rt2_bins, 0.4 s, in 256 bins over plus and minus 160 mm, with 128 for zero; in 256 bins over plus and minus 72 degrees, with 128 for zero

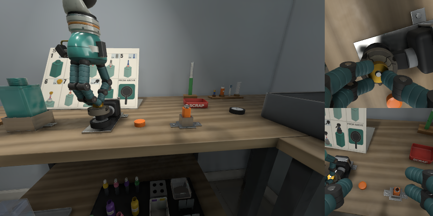R 407 99 298, 58 49 -65, 65 -76 0, 62, tips 0 -40 145, 12 39 146, -12 39 146. L 384 313 82, 3 1 -100, 98 19 3, 7, tips 0 11 142, 12 -14 144, -12 -12 144. Base. Head 24 17. Camera 179 37 147, 88 39 -29, 40 -91 0

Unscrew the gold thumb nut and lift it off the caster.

0 128 128 128 128 128 128 130 128 128 128 128 128 128 128 128 128 128 128 128 128 128 149 255 128 126 126 128 131 127 128 131 127 128 128 128 128 128
